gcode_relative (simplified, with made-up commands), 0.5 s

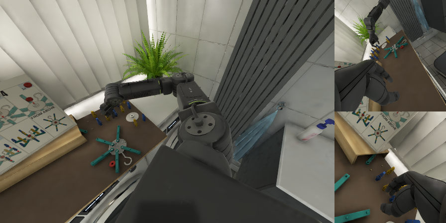R 556 -291 118, 0 1 -100, 100 0 0, 25, tips 13 20 104, 20 58 105, 6 58 106, -8 33 55, -18 33 50. L 523 218 204, 0 0 -100, -1 100 0, 14, tips 12 -21 104, 12 -58 105, 6 -36 62, -8 -34 55, -18 -33 50. Base. Head -63 47. Camera 90 -72 584, 32 -61 -73, -89 -46 0

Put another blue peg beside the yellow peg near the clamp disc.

T1 G91 G1 X78.3 Y26.2 Z-18.6 A-0.4 B-0.4 C-11.8 S25.4
T2 G91 G1 X0.6 Y0.7 Z-0.4 A0.0 B0.0 C0.0 S13.4
